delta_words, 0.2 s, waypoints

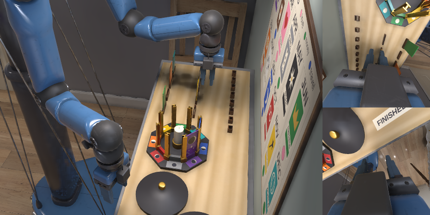R -130 874 586, 0 100 0, -50 0 -87, 54. L 156 817 992, 2 100 -2, -98 2 18, 18. Base. Camera 989, 0 69 72, 100 0 0

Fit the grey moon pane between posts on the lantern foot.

R right 0 L right 1 down 9 away 61 tipright 1 B500500500
